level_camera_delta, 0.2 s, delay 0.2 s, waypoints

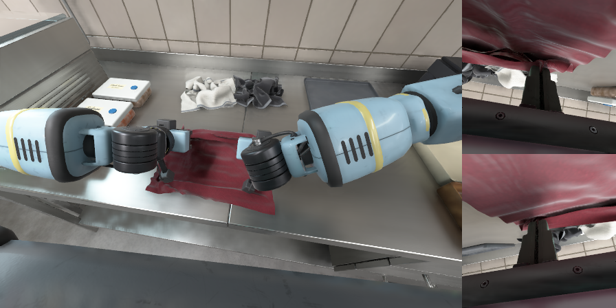R 81 368 323, 10 62 78, -99 -1 14, 2. L -143 358 351, 12 61 78, -99 0 15, 2. Base. Head 6 53. Camera 392, 0 79 61, 100 0 0

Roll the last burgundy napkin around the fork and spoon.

R499500500498500500510 L500499501500500500510 B501500500 E499500
